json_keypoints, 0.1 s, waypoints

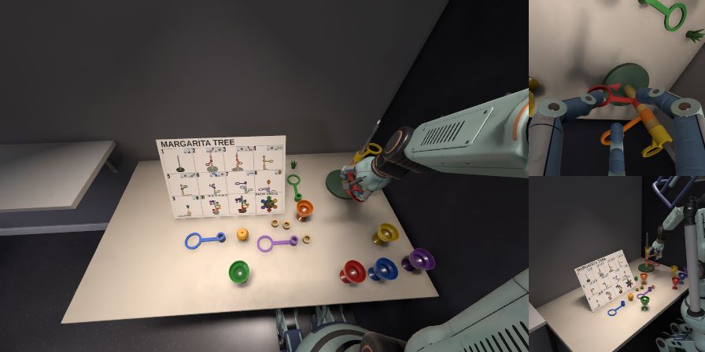R 393 -116 173, 35 -5 -94, 93 -14 35, 48, tips 0 -27 147, 29 17 147, -30 17 147. Base. Camera 55 206 665, 62 -4 -79, -6 -100 0
{"arm": {"points": [351.0, -109.3, 285.1, 361.3, -111.0, 160.8, 424.0, -120.2, 184.6], "thumb": [0.0, -26.8, 146.9], "index": [29.5, 17.3, 146.8], "middle": [-29.9, 17.1, 146.6]}, "base": [0.0, 0.0, 0.000]}

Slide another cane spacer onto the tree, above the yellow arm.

{"arm": {"points": [282.3, 2.5, 233.3, 263.5, 12.7, 110.4, 322.1, -20.2, 117.3], "thumb": [0.0, -26.7, 146.9], "index": [30.4, 17.9, 145.9], "middle": [-29.6, 16.9, 146.5]}, "base": [-0.4, 0.0, 0.000]}
